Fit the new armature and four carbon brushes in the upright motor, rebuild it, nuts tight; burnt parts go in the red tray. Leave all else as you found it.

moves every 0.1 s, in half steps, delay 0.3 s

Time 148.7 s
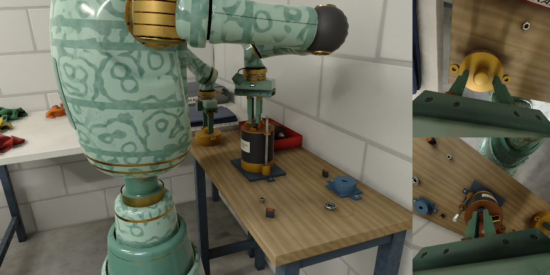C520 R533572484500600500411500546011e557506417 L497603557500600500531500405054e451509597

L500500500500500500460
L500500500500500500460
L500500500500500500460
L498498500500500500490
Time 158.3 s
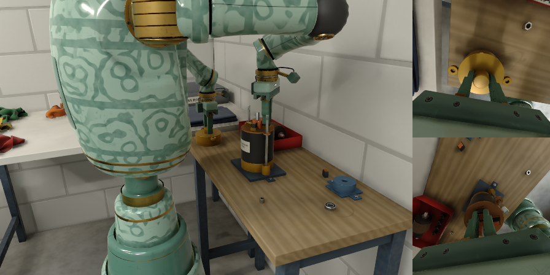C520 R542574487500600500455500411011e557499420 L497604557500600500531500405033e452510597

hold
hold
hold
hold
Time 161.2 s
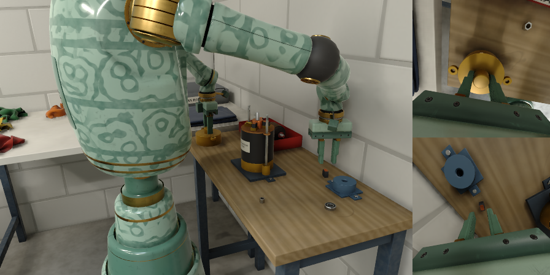C520 R586604473500600500400500503027e554520416 L497604557500600500531500405033e452510597

R500512500
hold
hold
R500498500500500500473
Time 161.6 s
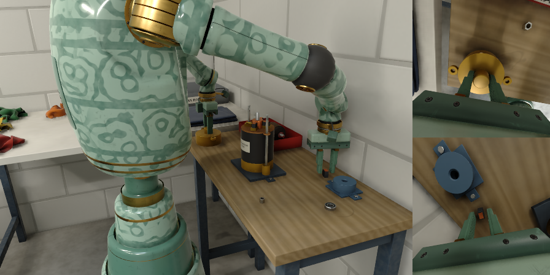C520 R585611473500600500400500502027e552524417 L497604557500600500531500405033e452510597

hold
hold
hold
hold
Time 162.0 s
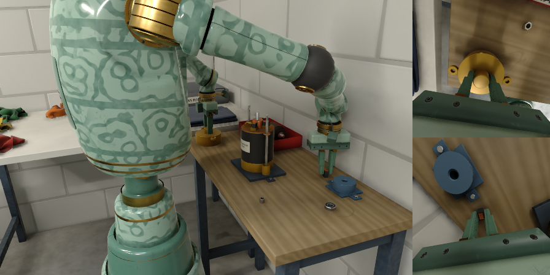C520 R585611473500600500400500502011e552524417 L497604557500600500531500405033e452510597

hold
R496478500
R490456503500496500500
R473436509500486500500
R454424516500472500500
R442420519498466500500
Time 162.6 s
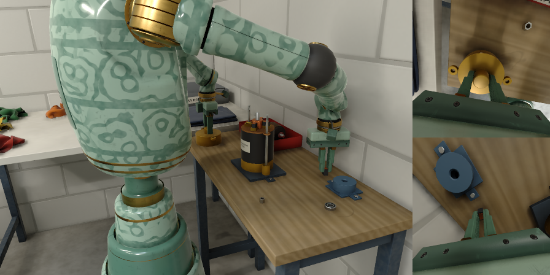C520 R585608473500600500400500501011e552523416 L497604557500600500531500405033e452510597

R434420524498464502500
R432420524498462502500
R432420524500462502500
R433420526500462502500
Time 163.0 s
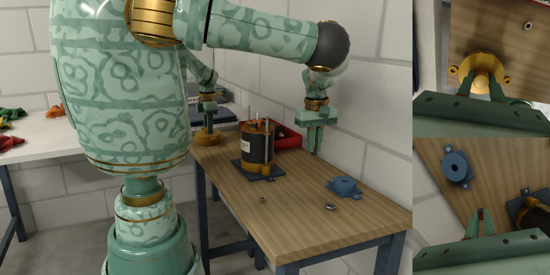C520 R574592477501600500402501481011e556513411 L497604557500600500531500405033e452510597

R433418526498462502500
R431420526498462502500
R429422527500460502500
R423432529500456502500
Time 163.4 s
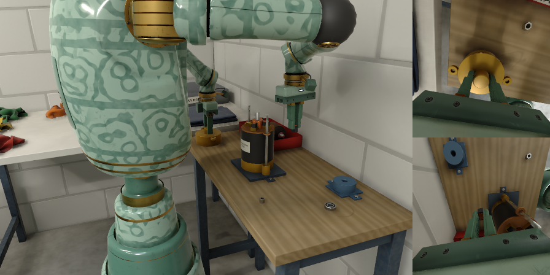C520 R560574482501600500411501454011e558502412 L497604557500600500531500405033e452510597

R415448532498454502500
R413480535498450502500e490492554
R419508532500450500500
R442534521500466500500
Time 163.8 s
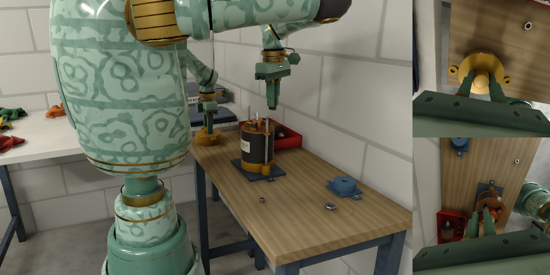C520 R544559488501600500430501429011e557491417 L497604557500600500531500405033e452510597

R467550510500484502500
R486556504
R496548500
R500526498
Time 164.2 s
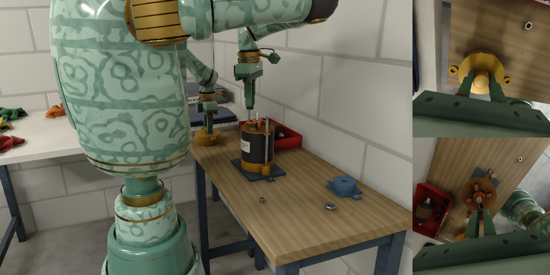C520 R529563494501600499454500411011e555491428 L497604557500600500531500405033e452510597

R500508498
hold
hold
R504500498
